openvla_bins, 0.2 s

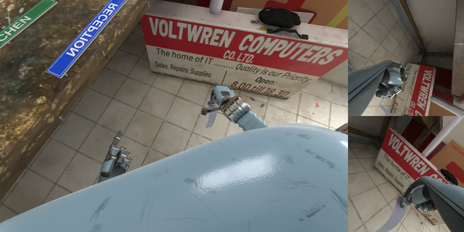R 187 -63 716, -2 51 86, 8 -85 51, 0, tips 19 82 126, 21 97 127, 7 72 71, -10 65 58, -22 63 51. L -160 92 491, 56 -83 3, 37 21 -91, 0, tips 34 -119 86, 32 -167 127, 6 -63 69, -9 -58 63, -21 -58 57. Head -20 69. Camera 1178, 0 -36 -93

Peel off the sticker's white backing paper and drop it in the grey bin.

128 127 123 128 128 128 0 128 128 128 128 128 128 128 128 128 128 128 128 128 128 128 128 126 123 127 128 128 0 128 128 128 128 128 128 128 128 128 128 128 128 128 128 128 128 128
